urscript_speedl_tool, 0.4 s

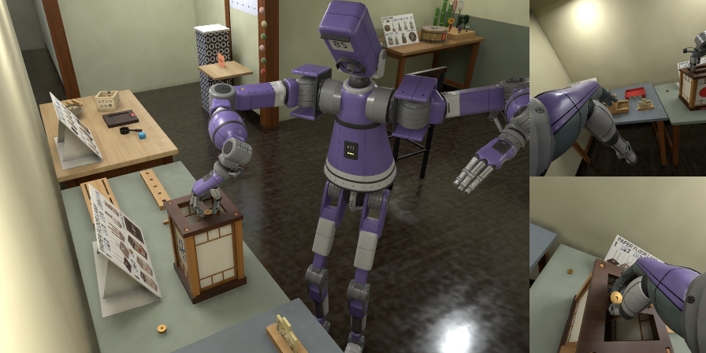R -192 784 1116, 0 100 0, -99 0 -15, 20, tips 14 28 124, 23 63 125, 6 63 125, -10 42 56. L 526 606 992, -41 91 5, 64 26 72, 96, tips 15 12 123, 21 -106 124, 4 -106 125, -13 -107 122. Base. Camera 1095, -1 51 86, 100 2 0

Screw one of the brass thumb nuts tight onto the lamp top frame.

speedl(in_tool([-0.001, 0.000, 0.000, 0.01, 0.00, 1.97]), a=5) # right
rq_move(241) # right
set_thumb([-0.004, -0.018, 0.004]) # right
set_index([0.002, 0.007, 0.000]) # right
set_middle([0.002, 0.009, 0.004]) # right
set_ring([0.000, 0.004, -0.002]) # right
speedl(in_tool([0.000, 0.000, 0.000, 0.00, 0.00, 0.00]), a=5) # left
rq_move(0) # left
set_thumb([0.000, 0.000, 0.000]) # left
set_index([0.000, 0.000, 0.000]) # left
set_middle([0.000, 0.000, 0.000]) # left
set_ring([0.000, 0.000, 0.000]) # left
set_base([0.000, 0.000, 0.000])
